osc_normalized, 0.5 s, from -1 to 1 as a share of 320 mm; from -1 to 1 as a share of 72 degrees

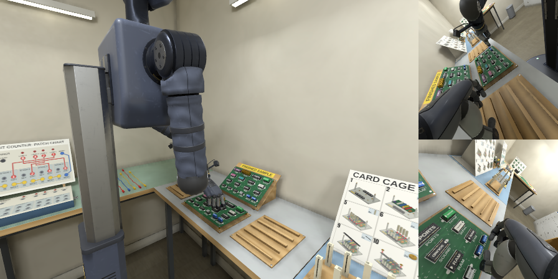R 315 -64 58, 0 0 -100, 4 -100 0, 12, tips 17 28 107, 17 66 108, 6 44 74, -10 40 66, -22 39 60. L 418 298 94, 0 -1 -100, -1 100 -1, 32, tips 16 -15 108, 16 -79 109, 6 -44 74, -10 -40 66, -21 -39 59. Base. Camera -169 -650 506, 60 78 -18, 79 -61 0

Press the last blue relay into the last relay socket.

[0.098, -0.320, 0.126, 0.004, 0.002, 0.083, 0.34, -0.004, -0.017, 0.006, 0.000, 0.015, 0.006, 0.000, 0.000, 0.000, 0.000, 0.000, 0.000, 0.000, 0.000, 0.000, 0.000, 0.000, 0.000, 0.000, 0.000, 0.000, 0.34, 0.000, 0.000, 0.000, 0.000, 0.000, 0.000, 0.000, 0.000, 0.000, 0.000, 0.000, 0.000, 0.000, 0.000, 0.000, 0.000, 0.000, 0.000]
